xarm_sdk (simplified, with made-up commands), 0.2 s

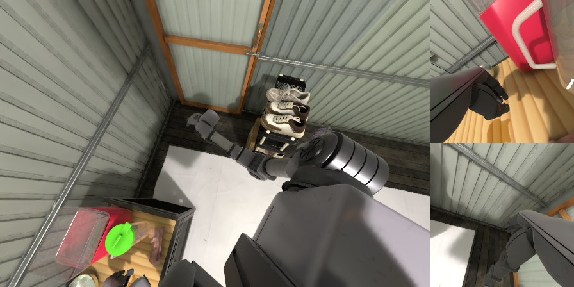R 522 -311 118, 0 0 -100, 100 0 0, 96, tips 15 -12 123, 26 105 124, 5 106 125, -16 106 122, -40 102 103. L 351 461 73, 0 0 -100, -83 -56 0, 8, tips 14 -36 125, 21 -59 127, 5 -59 126, -12 -61 123, -31 -61 112. Base. Head -55 69. Camera 192 -46 912, 21 -30 -93, -82 -57 0
right.set_servo_cartesian([522.4, -311.2, 117.9, -180.0, 0.0, 90.0])
right.set_gripper_position(850)
right.move_thumb(15.0, -12.0, 123.1)
right.move_index(25.9, 105.4, 124.4)
right.move_middle(5.0, 106.3, 125.3)
right.move_ring(-16.1, 106.2, 121.7)
right.move_little(-39.7, 102.0, 103.2)
left.set_servo_cartesian([351.0, 461.0, 72.9, -180.0, 0.1, -55.7])
left.set_gripper_position(73)
left.move_thumb(14.3, -35.7, 124.6)
left.move_index(21.4, -58.8, 126.5)
left.move_middle(5.0, -59.1, 126.5)
left.move_ring(-11.9, -60.5, 123.2)
left.move_little(-31.0, -61.4, 111.7)
base.move(0.0, 0.0, 0.0)
head.move(-55.2, 68.8)

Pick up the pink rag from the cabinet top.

right.set_servo_cartesian([522.6, -311.3, 118.0, -180.0, 0.0, 90.0])
left.set_servo_cartesian([337.3, 436.9, 72.9, -180.0, 0.1, -55.7])
left.set_gripper_position(568)
left.move_thumb(14.3, -4.7, 123.5)
left.move_index(24.4, -85.8, 125.5)
left.move_middle(5.0, -84.1, 125.5)
left.move_ring(-14.2, -86.6, 122.2)
left.move_little(-35.5, -81.8, 110.9)
base.move(-0.1, 0.1, 0.0)
